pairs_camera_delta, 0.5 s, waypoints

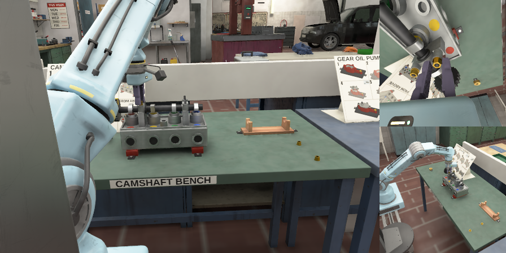R -162 -82 879, 3 94 34, -27 33 -90, 20. Base. Camera 395, -2 -94 -34

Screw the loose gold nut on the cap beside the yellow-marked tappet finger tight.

position x=+9 y=-1 z=+2 rotation rx=-1.7 ry=-53.4 rz=-19.3 | base forward=+0 left=+0 turn_left=+0.0
